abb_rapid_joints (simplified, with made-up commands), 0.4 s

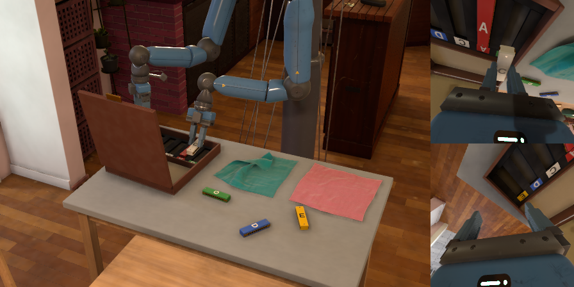R joints -13 17 90 -1 -104 13, 534 -111 926, 5 0 -100, 0 100 0, 94. L joints -32 -11 108 -24 -87 74, 407 123 870, 36 26 -90, -67 74 -5, 25. Torso joints 766. Base. Camera 1012 1687 1875, -34 -78 -52, -91 41 -2
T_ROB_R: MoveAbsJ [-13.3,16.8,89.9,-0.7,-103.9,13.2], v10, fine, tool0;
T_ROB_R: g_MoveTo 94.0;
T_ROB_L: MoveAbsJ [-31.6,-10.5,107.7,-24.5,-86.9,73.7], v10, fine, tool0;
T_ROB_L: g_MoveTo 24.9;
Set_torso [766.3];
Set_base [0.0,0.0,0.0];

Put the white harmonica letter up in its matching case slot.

T_ROB_L: MoveAbsJ [-41.3,-2.3,98.6,-24.8,-83.7,78.8], v300, fine, tool0;
T_ROB_L: g_MoveTo 0.0;
Set_base [0.0,0.1,0.0];
